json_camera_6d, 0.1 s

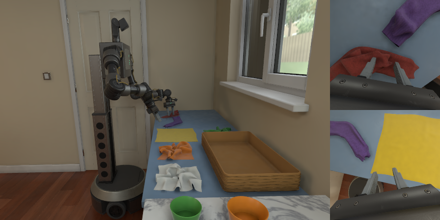R -49 70 1506, 42 83 36, 39 19 -90, 42. L 56 40 1959, 14 99 6, -78 15 -61, 50. Base. Camera 1299, -2 -97 -22
{"right": {"position": [-0.049, 0.070, 1.506], "rotation": [0.818, -0.518, 0.249, 0.395, 0.191, -0.899], "gripper": 0.042}, "left": {"position": [0.056, 0.040, 1.959], "rotation": [0.607, -0.037, -0.793, -0.782, 0.150, -0.605], "gripper": 0.050}, "base": [0.000, 0.000, 0.000]}

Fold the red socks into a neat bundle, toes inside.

{"right": {"position": [-0.049, 0.070, 1.506], "rotation": [0.818, -0.518, 0.249, 0.395, 0.191, -0.899], "gripper": 0.042}, "left": {"position": [0.055, 0.043, 1.959], "rotation": [0.607, -0.037, -0.794, -0.782, 0.151, -0.605], "gripper": 0.050}, "base": [0.000, 0.000, 0.000]}
